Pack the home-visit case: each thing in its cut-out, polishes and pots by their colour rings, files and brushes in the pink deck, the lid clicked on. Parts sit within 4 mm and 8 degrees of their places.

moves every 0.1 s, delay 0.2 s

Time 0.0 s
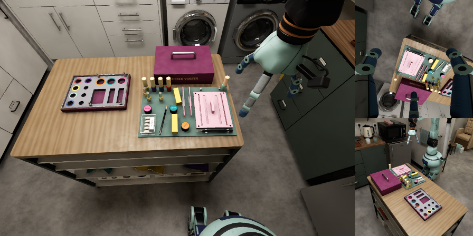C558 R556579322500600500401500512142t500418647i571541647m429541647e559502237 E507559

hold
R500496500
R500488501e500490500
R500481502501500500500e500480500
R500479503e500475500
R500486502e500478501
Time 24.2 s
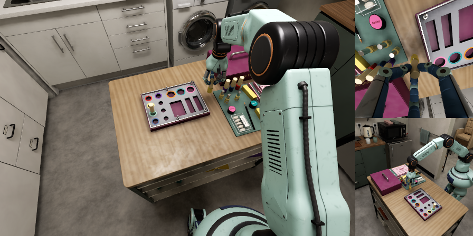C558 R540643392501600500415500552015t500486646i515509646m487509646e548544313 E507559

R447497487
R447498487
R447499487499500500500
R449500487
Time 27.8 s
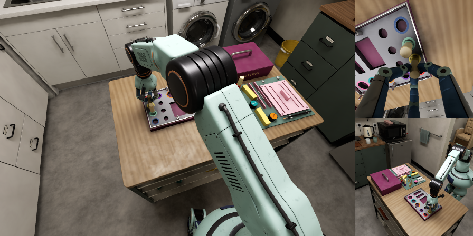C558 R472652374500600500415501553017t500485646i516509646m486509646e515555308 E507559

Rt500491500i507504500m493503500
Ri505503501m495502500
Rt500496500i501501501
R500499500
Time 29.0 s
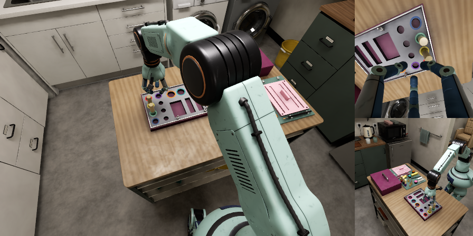C558 R487639378500600500415500553032t500476646i521512647m479512646e524545307 E507559

R553498513
R554498513
R553499513
R552499514
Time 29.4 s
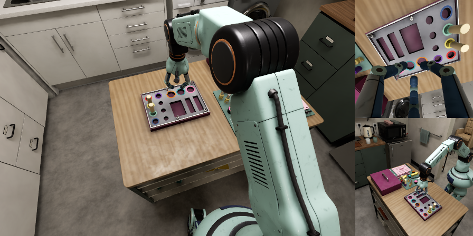C558 R511638384500600499415500553032t500476646i521512647m479512646e536542309 E507559

R553500514
R553501513
R553501513501499500500
R553502513
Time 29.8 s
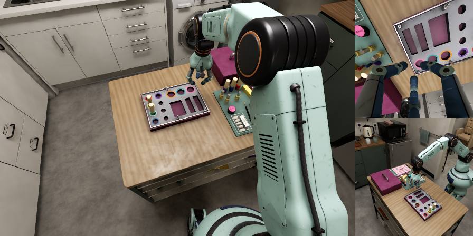C558 R531638390500600499415500553032t500476646i521512647m479512646e544542311 E507559

R552503513
R551504513
R544505511
R535506508
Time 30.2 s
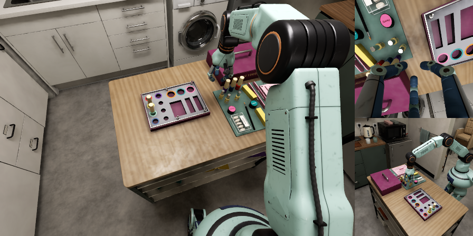C558 R557639396499600500414499552032t500476646i521512647m479512646e558546315 E507559

R521505505
R509504503
R503502502
hold
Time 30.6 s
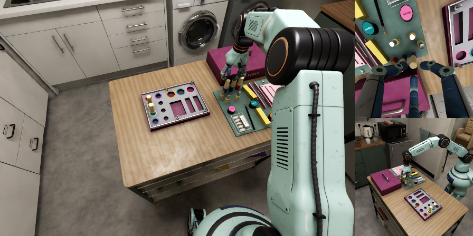C558 R567641399499600500414499552032t500476646i521512647m479512646e563550317 E507559

hold
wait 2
R499506500
R499512500
R499517500
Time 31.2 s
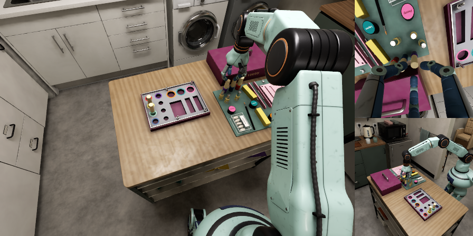C558 R568642399500600500415500552032t500476646i521512647m479512646e563551318 E507559

R499519500
R499515500
R500510500
R500506500
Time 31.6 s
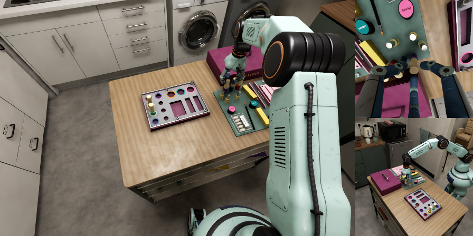C558 R567649399500600500414500552032t500476646i521512647m479512646e563554319 E507559

hold
hold
hold
Rt500505500i496497500m504498500
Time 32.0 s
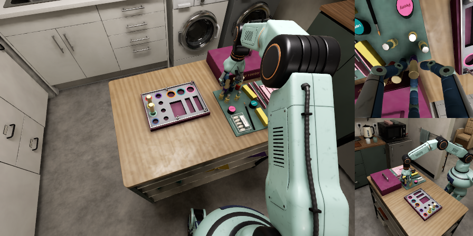C558 R567651399500600500415500552032t500476646i521512647m479512646e563555320 E507559

hold
Rt500505500i495497500m504498500
Rt500505500i495497500m504498500
Rt500505500i495497500m504498500
Rt500505500i495497500m504497500
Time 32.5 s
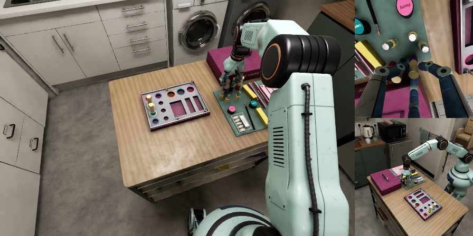C558 R567651399500600500415500552022t500481646i516509647m483510646e563555320 E507559

Rt500501500i498499499m501499500
Rt500506497i491495495m508495496
Rt500512493i484491490m515491491
Rt500515492i481489488m519489488
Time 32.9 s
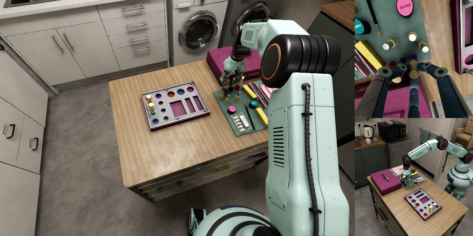C558 R567651399500600500415500552018t500484647i514508647m485509647e563554320 E507559

R499496500
R496488499
R485484498
R470485497
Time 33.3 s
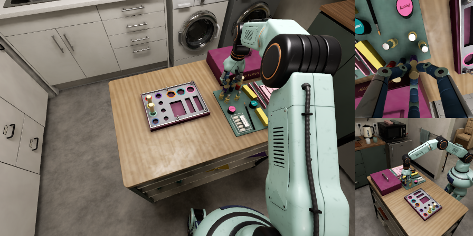C558 R566649399500600500415500552015t500485646i513507646m486509646e562553319 E507559

R457488496
R450491495
R447493495
R448495495499500500500
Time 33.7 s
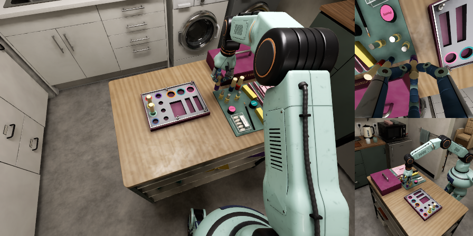C558 R549643397500600500415500552015t500485646i513507646m486509646e554549317 E507559

R448497494
R448498494
R447499495
R446499495
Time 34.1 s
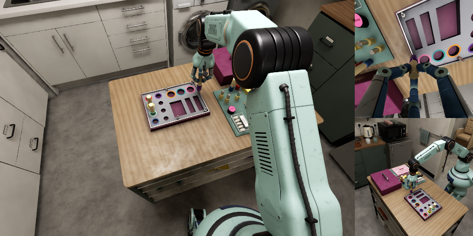C558 R526642394500600500415501552015t500485646i513507646m486509646e543549315 E507559

R447500495
R447501494
R448502495
R448504494
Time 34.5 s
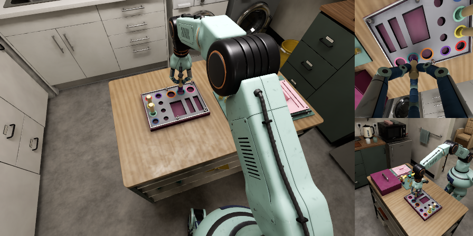C558 R502642392500600500415501552015t500485646i513507646m486509646e531554315 E507559

R454506495
R463508496
R476508498500501501500
R490507500
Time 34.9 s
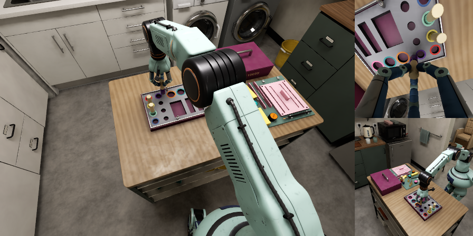C558 R484644390501600499415501552015t500485646i513507646m486509646e522560315 E507559

R498505500
R501502500
hold
hold
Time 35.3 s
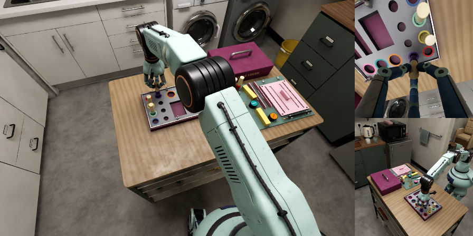C558 R480646390500600499415500553015t500485646i513507646m486509646e519565315 E507559

R500500500
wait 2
R500501499
R500502499
R500502500
R500502500
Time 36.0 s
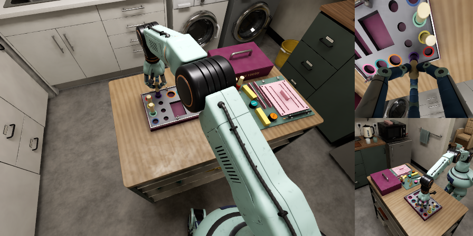C558 R480647389500600499415500553015t500485646i513507646m486509646e519565315 E507559

R500503500
R500503500
R500504500
R500506500
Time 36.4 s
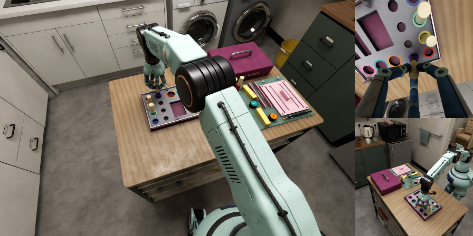C558 R480648389500600499415500553015t500485646i513507646m486509646e519565315 E507559

R500508500
R500510500
R500507500
hold
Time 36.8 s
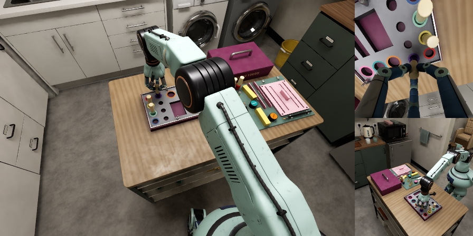C558 R480651389500600499415500553015t500485646i513507646m486509646e518567315 E507559

hold
Rt500510495i487492492m514493492
Rt500504499i495497498m505497498
Rt500499500i501501500m499500500
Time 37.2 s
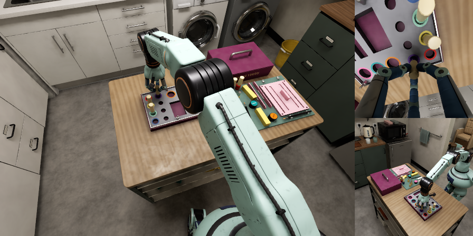C558 R480652389500600499415500553015t500485646i513507646m486508646e518567316 E507559

Rt500497500i502502500m497501500
R500501500t500495500i504502500m496502500
Rt500492500i508504500m493504500
Ri506504500m495503500
Rm498501500
